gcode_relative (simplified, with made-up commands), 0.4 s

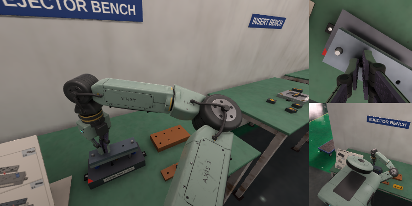R 584 82 126, 0 0 -100, 64 -77 0, 6. Base. Camera 243 -24 496, 84 -24 -49, -27 -96 0

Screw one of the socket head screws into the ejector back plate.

G91 G1 X1.8 Y0.4 Z-0.1 A0.1 B0.1 C-47.7 S6.7
